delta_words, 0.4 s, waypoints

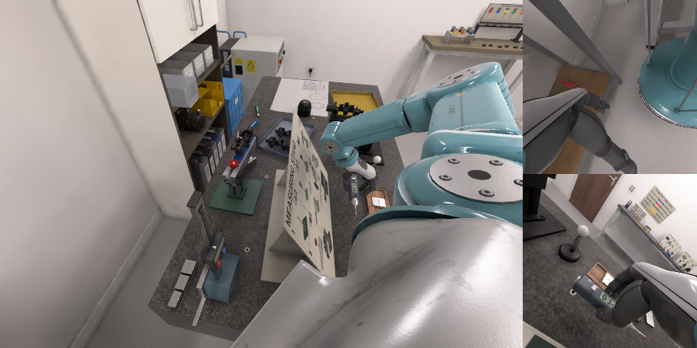R 299 565 498, 0 100 0, 98 0 -21, 23, tips 15 27 124, 21 65 125, 4 66 125. L -197 894 -341, 35 88 -32, 66 -47 -59, 96, tips 15 12 123, 21 -106 124, 4 -106 125. Base. Head -48 45. Camera 1476, 0 71 71, 100 0 0

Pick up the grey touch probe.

R left 28 up 134 away 48 tipaway 3 ccw 23 tipleft 2 close 15t501513497i499491497m500496498 L right 0 B500500500 E499501
